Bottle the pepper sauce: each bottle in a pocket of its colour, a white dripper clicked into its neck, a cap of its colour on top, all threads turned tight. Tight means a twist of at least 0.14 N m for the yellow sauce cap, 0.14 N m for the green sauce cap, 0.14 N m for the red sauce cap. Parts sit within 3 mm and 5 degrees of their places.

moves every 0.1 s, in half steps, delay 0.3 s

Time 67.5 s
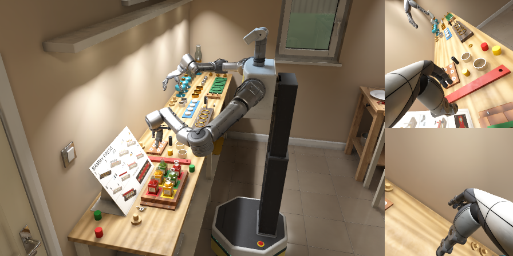C528 R471690749500600500402500521104t509490633i525612635m507613635r489613631e560665800 L454725629492600499504499400050t513482634i526416636m507416636r489456571e511673540

L468542616502468496500
L471554612502474499500
L475566600502480499500
L480576578
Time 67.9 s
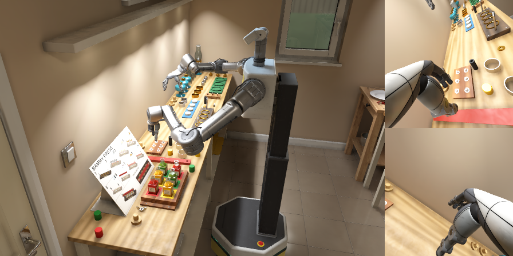C528 R471690749500600500402500521104t509490633i525612635m507613635r489613631e560665800 L447730655499600499531499405050t513482634i526416636m507416636r489456571e502684561

L488574552501496502500
L494556525
L500536507
hold
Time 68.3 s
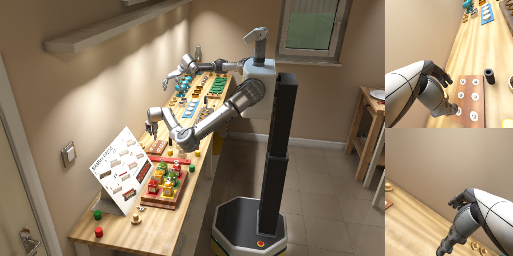C528 R471690749500600500402500521104t509490633i525612635m507613635r489613631e561665800 L442744674501600499542499409050t513482634i526416636m507416636r489456571e500693580

L502504496
hold
hold
hold
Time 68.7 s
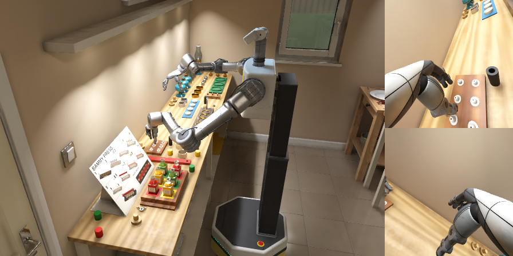C528 R471690749500600500402500521104t509490633i525612635m507613635r489613631e561665800 L441750677500600499542499409050t513482634i526416636m507416636r489456571e501695582

hold
L501500494
hold
L502498496
hold
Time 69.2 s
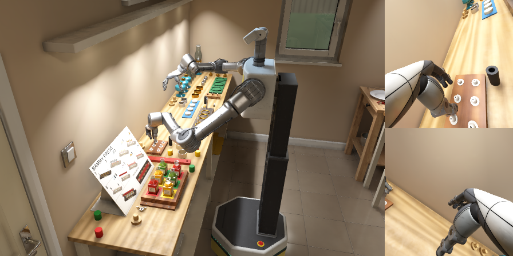C528 R471690749500600500402500521104t509490633i525612635m507613635r489613631e561665800 L441751676500600499542500409050t513482634i526416636m507416636r489456571e502696582

hold
L502500499t500499500i500503500m500502500
L502502499t501495500i500507499m500506499
L501506497
L501510497501498502500t501495500i500506500m500506500
L502514499t501496500i500504500m500504500
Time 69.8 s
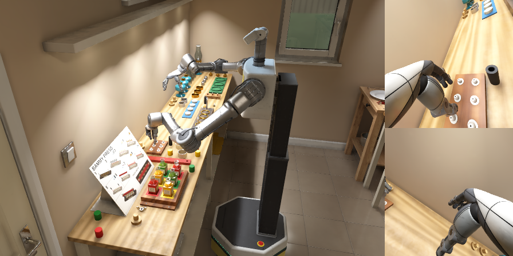C528 R471690749500600500402500521104t509490633i525612635m507613635r489613631e561665800 L441751676500600499542500409048t513482634i526418636m507417636r489456571e502696581

L502516499t501496500i500504500m500504500
L502516499502500499500t501496500i500505500m500505500
L502518499t501496500i500505500m500505500
L502516499t501496500i500505500m500505500
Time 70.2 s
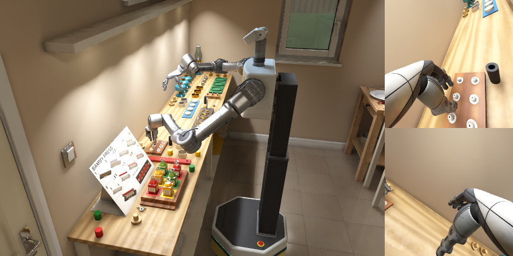C528 R471690749500600500402500521104t509490633i525612635m507613635r489613631e561665800 L441754676499600500543500410035t514476634i526425635m507424635r489456571e503697582

L502512499t501496500i500505500m500505500
L501506497t501496500i500505500m500505500
L503504498t501496500i500505500m500505500
L503500498t501496500i500505500m500505500
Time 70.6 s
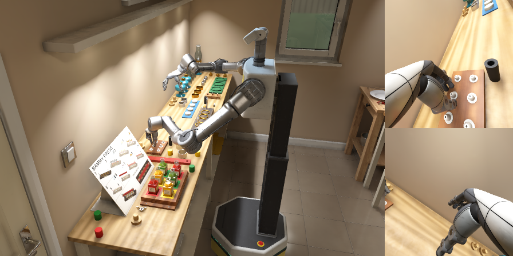C528 R471690749500600500402500521104t509490633i525612635m507613635r489613631e561665800 L441757676500600500543500410024t515471634i526431635m507430635r489456571e503699583

Lt501496500i500505500m500505500
Lt501496500i499505500m500505500
Lt501496500i499506500m500501500
Lt500498500i500506500
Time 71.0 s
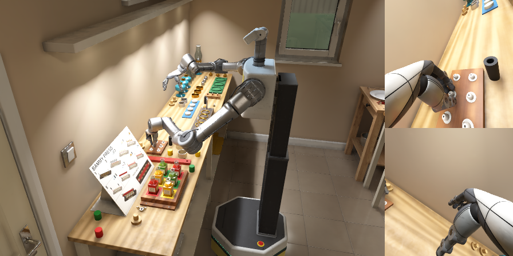C528 R471690749500600500402500521104t509490633i525612635m507613635r489613631e561665800 L441758676500600500543500410015t516467634i526436635m507436635r489456571e504699583

Lt500497499i500502499m500503499
Lt501492498i499503498m499506498r500500497
Lt501492498m499505498
Lt500494499r500500497
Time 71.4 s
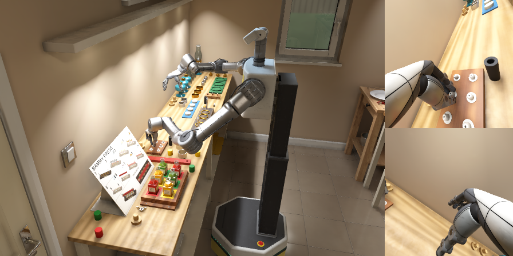C528 R471690749500600500402500521104t509490633i525612635m507613635r489613631e561665800 L441758676500600500543500410009t516464634i526442636m507438636r489456571e504699583

L502496499t500493498i499505498m500503499r500500497
L502484499t500492498i499506498r500500497
L502468496t500491497m500504499r500500497
L503448486t500491497i498506498r500499497
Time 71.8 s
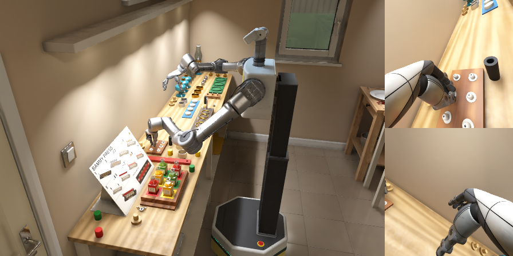C528 R471690749500600500402500521104t509490633i525612635m507613635r489613631e561665800 L441758676500600500543500410005t516463634i526441635m506441635r489456568e504699583

L508432471t500490497r500499497
L513422445t500490497i498507498m500505498r500499497
L518424418t500489496i498508497r500499497
L521434397t501487496m500506497
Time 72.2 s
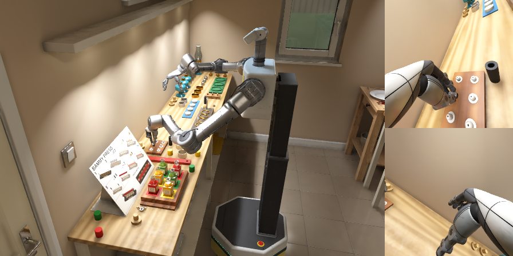C528 R471690749500600500402500521104t509490633i525612635m507613635r489613631e561665800 L441753675500600500543500410004t517462634i526442635m506441635r489456565e503697581

L524444386t501486496i498508497r500499499
L525454381t500486496r500499499
L525462381t500486496
L525470381t500487496
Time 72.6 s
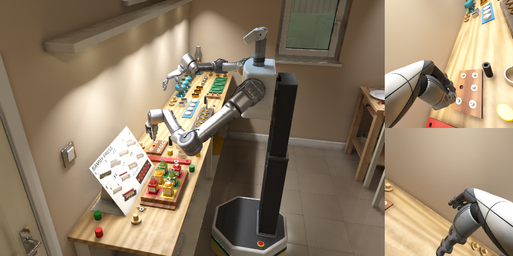C528 R471690749500600500402500521104t509490633i525612635m507613635r489613631e561665800 L444736657499600501543501410004t517462634i525442636m507442635r489454561e506688559

L526474378t500487495
L527478377t500487495
L526482375t500487496
L526486375t500487496
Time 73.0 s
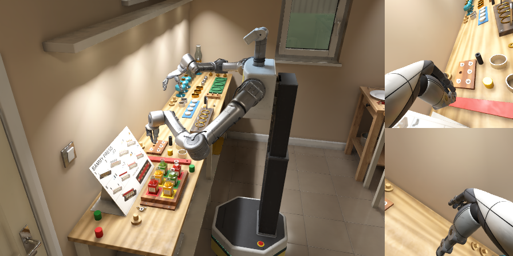C528 R471690749500600500402500521104t509490633i525612635m507613635r489613631e561665800 L449728632499600501543501410004t517462634i526442636m507442635r489454560e516678538

L526488375t500487496
L526492378t500487496
L525494381t500487496
L523496389t500487496
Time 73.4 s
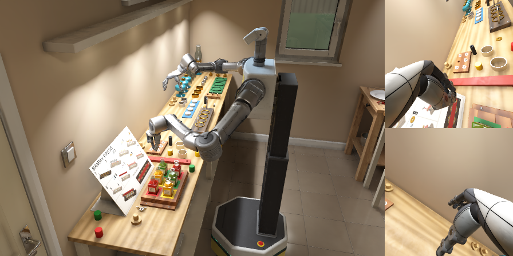C528 R471690749500600500402500521104t509490633i525612635m507613635r489613631e561665800 L453725610499600501543501410004t517462634i525442636m507442635r489454560e526669525

L521498405t500487496
L515500434t500489497i499507497m499505498
L511498460t499491497m500504498
L506498482t499491497i499506497
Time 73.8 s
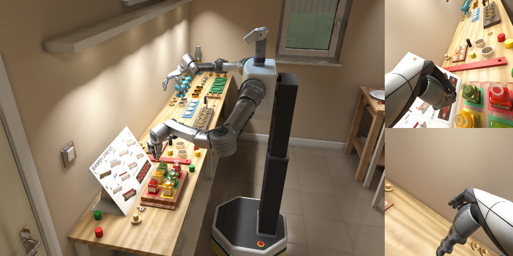C528 R471690749500600500402500521104t509490633i525612635m507613635r489613631e561665800 L459724582499600501543501410004t517462634i525442636m507442635r489454560e542653513

Lt499491497i498506498
Lt499490497i498505498
L503498501t499490497
Lt499490497
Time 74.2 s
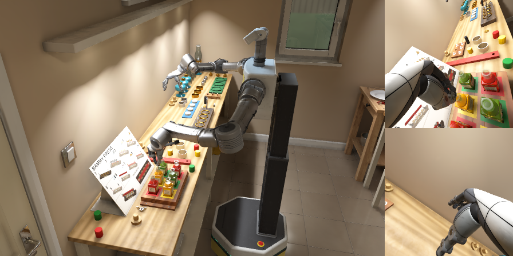C528 R471690749500600500402500521104t509490633i525612635m507613635r489613631e560665800 L460724574500600501543501410004t516462634i526443635m507442635r489454560e544651512

L501504502t499491497
L500510504t499491497
L500518504t499491497
L501524502t499490497
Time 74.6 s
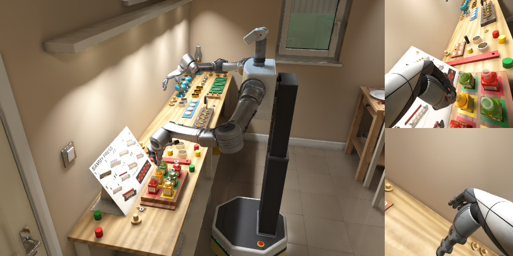C528 R471690749500600500402500521104t509490633i525612635m507613635r489613631e560665800 L460724574500600501543501410004t516462634i526442635m507442635r489454560e544651512

L503524501t499490497e492514505
L503518501t499490497
L504514500t499489497
L504516500t499488497i498506498
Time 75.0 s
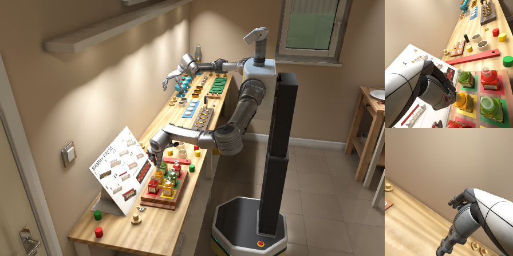C528 R471690749500600500402500521104t509490633i525612635m507613635r489613631e560665800 L459729574500600501543500410004t516462634i526442635m507442635r489454560e543654512

Lt500486496i498507498m499504499
Lt501485496m499505498
Lt501485495
Lt501485495
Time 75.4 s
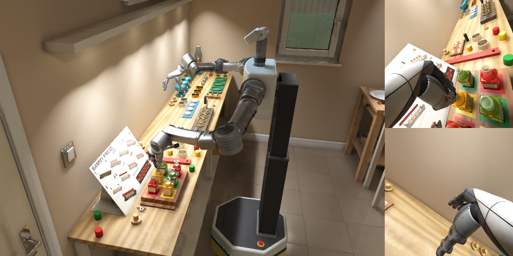C528 R471690749500600500402500521104t509490633i525612635m507613635r489613631e560665800 L459730575499600501543501410004t516463634i525443635m507443634r489454560e543654513

L503516498t501485495
L503518498t501486495
L503522498t501486495
L503524498t501485495
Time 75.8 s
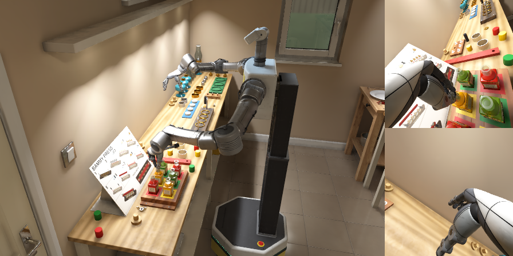C528 R471690749500600500402500521104t509490633i525612635m507613635r489613631e560665800 L460730575499600500543501410003t516463634i525443635m506443634r489454560e543654513

L503526498t501485496
Lt501485496
Lt501484496
L504526495t502484496
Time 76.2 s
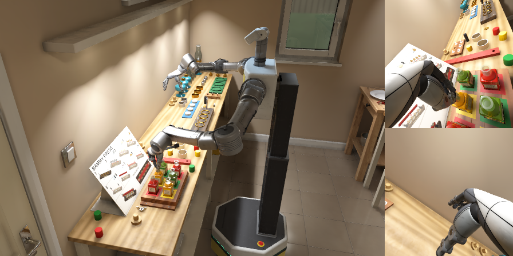C528 R471690749500600500402500521104t509490633i525612635m507613635r489613631e560665800 L459730575499600501543501410004t516464634i525444635m506444633r489454560e543655513

Lt502484496
Lt501488497i499504498m500503499
L504518495t500496499i500502500m500501500
L502510496t500501500i500499500m500499500
L503506498
L504504500498500501500t500501500m500499500
L504500500t500501500i500498500m500498500
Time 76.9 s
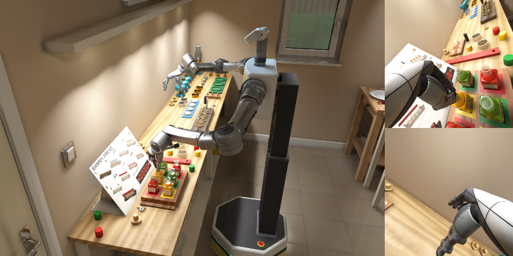C528 R471690749500600500402500521104t509490633i525612635m507613635r489613631e560665800 L459730575499600501543501410004t516464634i525444635m506444634r489454560e542654513

L504496502t500503499i500496500m500496500
L502484503501500502500t499507499i501489500m500489500r500501503
L502472511t498510499i500483500m500485501r500501506
L501468535t499507501i500486501m500487502r500501507
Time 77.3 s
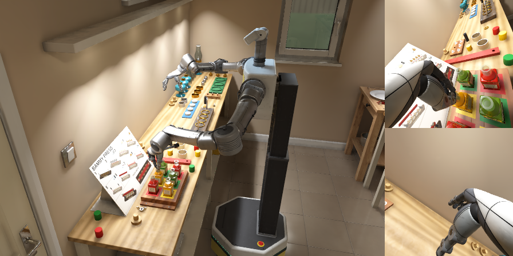C528 R471690749500600500402500521104t509490633i525612635m507613635r489613631e560665800 L459730575499600500543500410007t516466634i525443635m506443633r489454560e543654513

L499474562t500502501i500493501m500493502r500501506
L495486595500498500500r500501505
L492496620500494500500t500497500r500501504
L492504632500492500500
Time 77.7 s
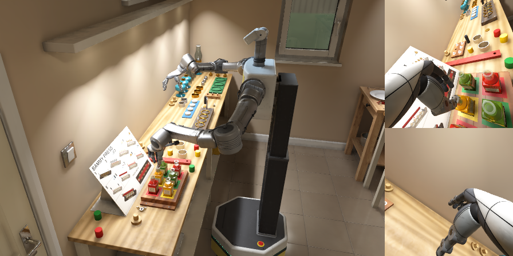C528 R471690749500600500402500521104t509490633i525612635m507613635r489613631e560665800 L459725580499600500543501410033t514475634i525426635m506427635r489455566e541653513

L492508632500492500500r500501501
L493510634500492500500
L492514632500492500500
L492518632501490502500
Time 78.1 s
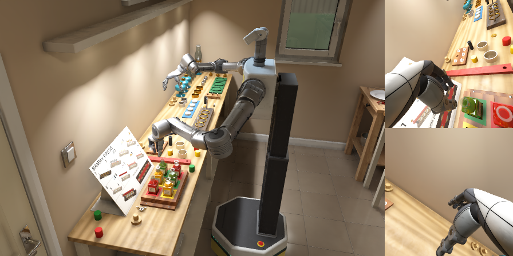C528 R471690749500600500402500521104t509490633i525612635m507613635r489613631e560665800 L458725605500600500547500412031t515473634i526426636m506426635r489456571e529667523

L493522629501490502500
L495528628501492502500
L494534626500492500500
L493544622500494500500
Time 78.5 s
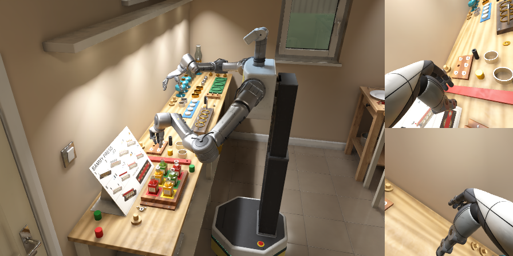C528 R471690749500600500402500521104t509490633i525612635m507613635r489613631e560665800 L456728629500600500552500415030t515472634i526426636m506426635r489457571e519680536

L493552617501496502500
L496562599501496502500
L497568575
L499560543
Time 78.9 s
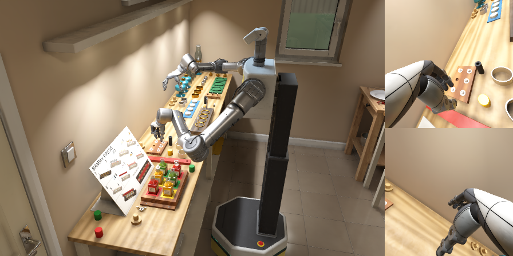C528 R471690749500600500402500521104t509490633i525612635m507613635r489613631e560665800 L454736659501600499557499418030t515472634i526426636m506426635r489457571e509696564

L499542517
L501524502
hold
hold
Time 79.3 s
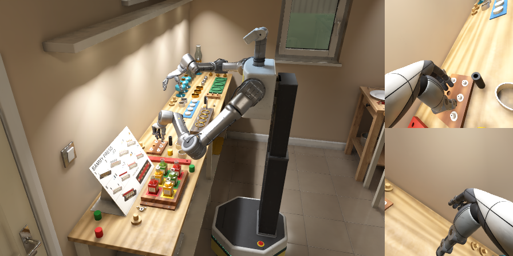C528 R471690749500600500402500521104t509490633i525612635m507613635r489613631e561665800 L453748674501600499558499419030t515472634i526426636m506426635r489457571e509702575

hold
L501506497t500498500i500503500m500502500
L501514497t501495500i500506500m500505500
L502524496t501495500i500506500m500505500
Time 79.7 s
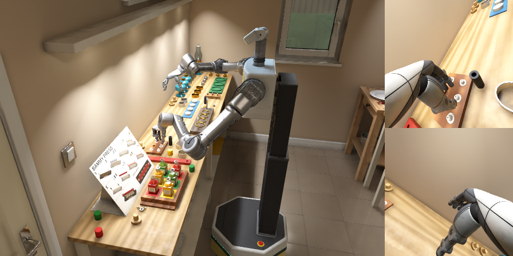C528 R471690749500600500402500521104t509490633i525612635m507613635r489613631e561665800 L453751674500600500558500419030t515472634i526426636m506426635r489457571e510704576

L501532494t501495500i500507500m500505500
L502528496t501496500i500507500m500505500
L502518499t501496500i500507500m500505500
L502508499t501496500i500507500m500505500
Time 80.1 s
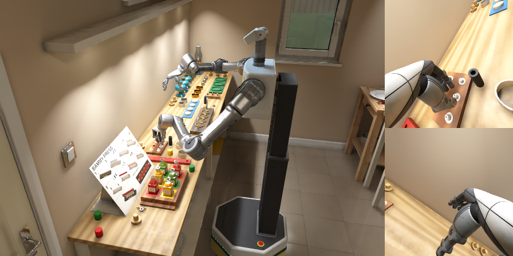C528 R471690749500600500402500521104t509490633i525612635m507613635r489613631e561665800 L453755674500600500558500419020t516468634i526432636m506431636r489457571e511705577

Lt501496500i500507500m500505500
Lt501496500m500505500
Lt500501500i499502499m500506500
Lt501495499i499505498m500502499
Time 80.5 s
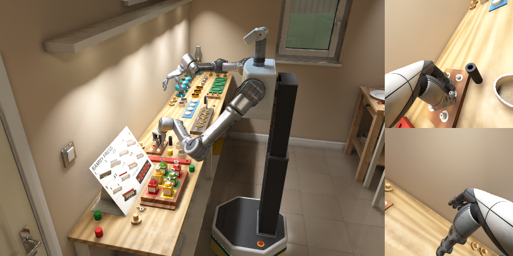C528 R471690749500600500402500521104t509490633i525612635m507613635r489613631e561665800 L453758674500600500558500419009t516463634i526440636m506437636r489457571e512706577

Lt501489496i498507497m500503497r500499498
Lt502486496m500503497r500500497
L502496499t501488496m500504497r500500497
L503484498t501489497i498507498m500505498r500500497
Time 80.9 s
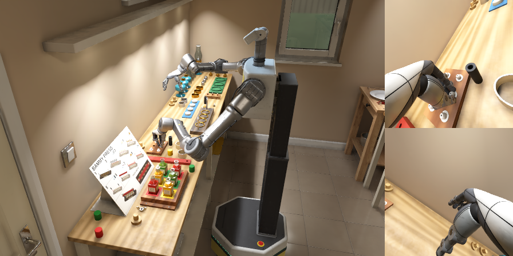C528 R471690749500600500402500521104t509490633i525612635m507613635r489613631e561665800 L453758674500600500558500419007t516464635i526442636m506439636r489457571e512706577

L502468496t500493498m500502500r500500497
L502442485t500492498i498509497m500501500r500500497
L502420468t501491497r500499497
L504412441500502500500t501489497i497509497m500502499r500499497
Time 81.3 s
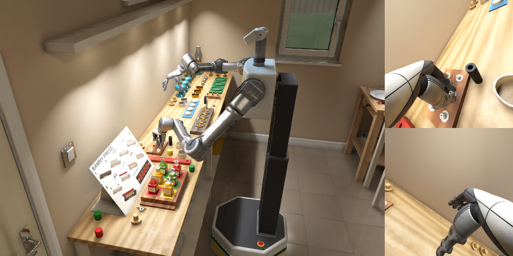C528 R471690749500600500402500521104t509490633i525612635m507613635r489613631e561665800 L453756674500600500558500419004t517461634i527441637m506442634r489456567e511705576

L504416415500504500500t501488496i497509497r500499497
L503426395500506500500t501487495i497510496m500503498r500499497
L504438385500508500500t501487495i497511495
L505448379499510498500t501486496i497512496m500504499r500499499
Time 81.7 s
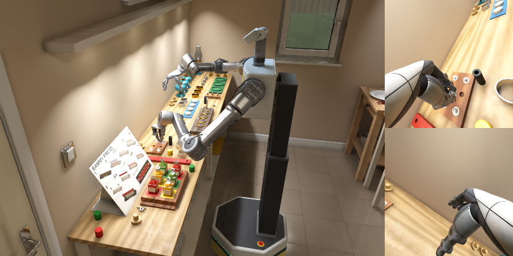C528 R471690749500600500402500521104t509490633i525612635m507613635r489613631e561665800 L453741665499600500557500418004t517461634i527441637m507442634r489455563e510697564

L506456376499512498500t501486496m500503499r500499499
L505462375499514498500t501486496
L505466372499514498500t501486495
L506472369499514498500t501486495
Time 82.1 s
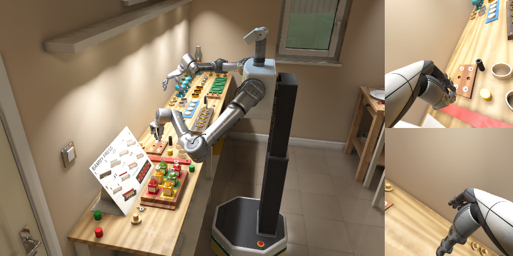C528 R471690749500600500402500521104t509490633i525612635m507613635r489613631e561665800 L453730644499600500553500415003t517461634i527441636m507442634r489454561e513688548

L505476372502516499500t501486496
L504480370500516500500t501486496
L504484370499516498500t501486496
L504488370499514498500t501486495
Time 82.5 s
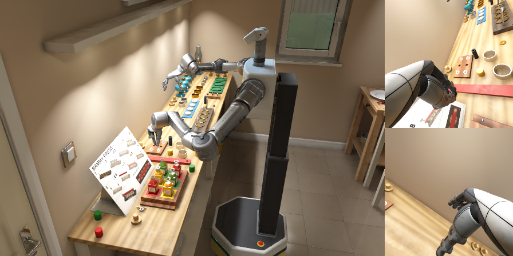C528 R471690749500600500402500521104t509490633i525612635m507613635r489613631e561665800 L454722615499600500543500410003t517461634i527442637m507443634r489454560e525667525

L503490369499512498500t501486495
L504494370500512500500t501486495
L505498372500510500500t501486495
L505506384499506498500t501486495
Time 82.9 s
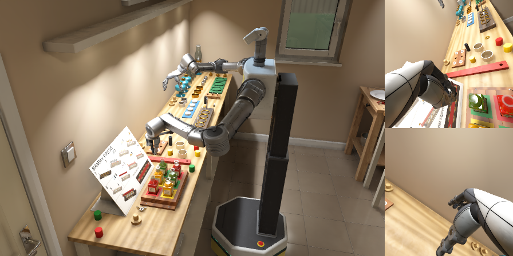C528 R471690749500600500402500521104t509490633i525612635m507613635r489613631e561665800 L454720591499600500534500406003t517461634i527442637m507443634r489454560e533657518

L504514401499504498500t501486495e513496494
L504520434t501486495e500502500
L503520463t501486495i496512495
L503512486t501486495
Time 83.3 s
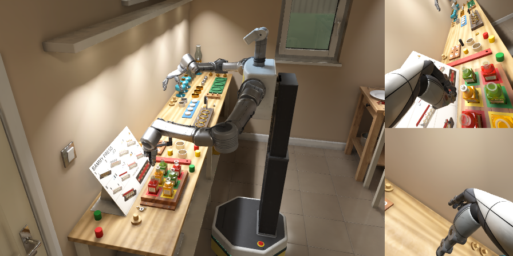C528 R471690749500600500402500521104t509490633i525612635m507613635r489613631e561665800 L455720565499600501527501404002t517461634i527442637m507443634r489454560e540651513

Lt501486496
L503498501t501486496
Lt501486496
Lt501486495
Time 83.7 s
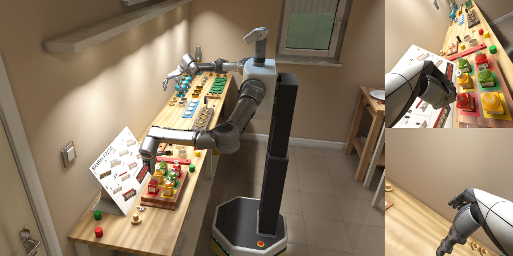C528 R471690749500600500402500521104t509490633i525612635m507613635r489613631e560665800 L455724555500600501526501404003t517461634i527442637m507443634r489454560e541652513

L503502501505500497500t501486495
L502506499513500494500t501486495
L500520500515500493500t501486496
L502532499511500495500t501486496
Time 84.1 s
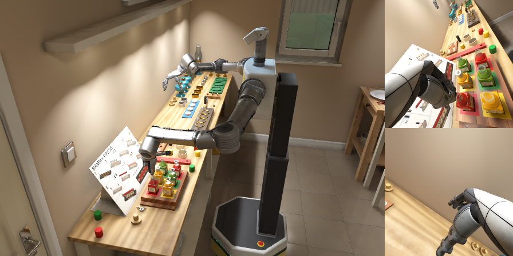C528 R471690749500600500402500521104t509490633i525612635m507613635r489613631e560665800 L455724555500600501527501404003t517461634i527442637m507443634r489454560e541652513

L503534501507500496500t501486496
L503528501t501486495
L503526501t501487495i497512496
L503528501t501486495i497511496
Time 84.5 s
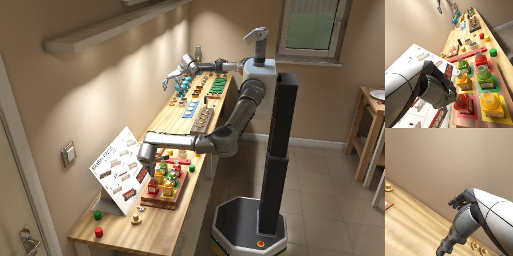C528 R471690749500600500402500521104t509490633i525612635m507613635r489613631e560665800 L455729555504599510527508404002t517461634i527442637m507443634r489454560e539659515

Lt501486495
Lt501486496
Lt501486496
Lt501486496
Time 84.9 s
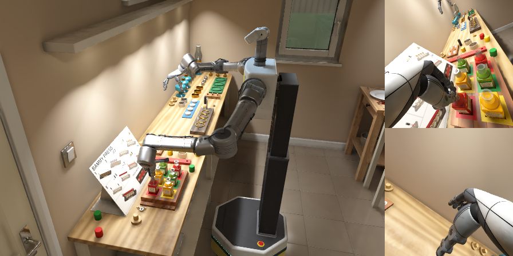C528 R471690749500600500402500521104t509490633i525612635m507613635r489613631e560665800 L454730555504599510527509404002t517461634i527442636m507443633r489454560e538660516

L503526498t501489497i498508497
L503518498t500496499i499503499m500501500
L504510500500500500500t500501500i500499500m500499500
L503506501
L503504501t500501500i500499500
L503500501t500502500i499499500m500498500
L503496501498500501500t499504500i499497500m500496500
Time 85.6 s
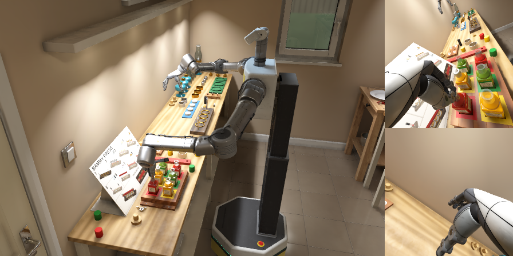C528 R471690749500600500402500521104t509490633i525612635m507613635r489613631e560665800 L454730555505599510527508404003t517461634i527441637m507443633r489454560e539660515

L504486502t499508500i500491499m500491501r500501503
L504472507t498513500i499484498m500485502r500502506
L509458525r500503507
L516454552t499505501i499493500r500502507
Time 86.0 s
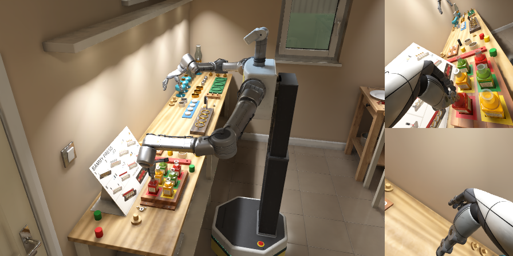C528 R471690749500600500402500521104t509490633i525612635m507613635r489613631e560665800 L454730555505599510527508404009t516464634i527438637m507440633r489454560e539659515

L523460582498498501500t500499501i500500501m500498501r500501505e500472496
L526472606498496501500e493478500
L525484621498496501500r500500502
L521494626498496501500
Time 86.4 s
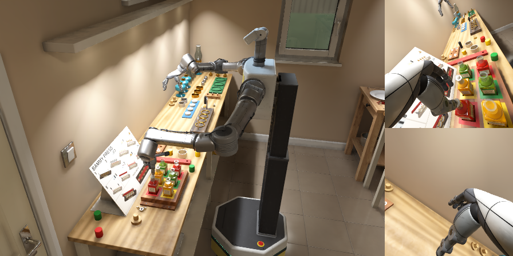C528 R471690748500600500402500521104t509490633i525612635m507613635r489613631e560665800 L456723560504599509527508404034t514475634i526424635m507426635r489457568e540654514

L516502629498494501500
L510506630499492503500
L502508628498492504500
L495512628498492504500
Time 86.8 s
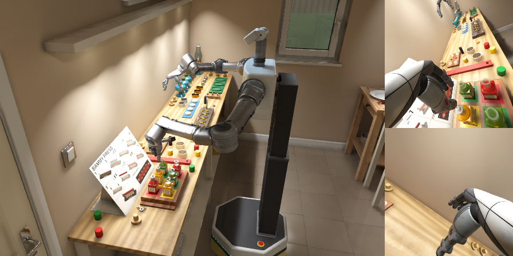C528 R471690749500600500402500521104t509490633i525612635m507613635r489613631e560665800 L461719587504600506530505405031t515473635i526426636m507426635r489457571e536654515

L482516627497492502500
L474522625495492503500
L463526619495492503500
L457532616498492504500
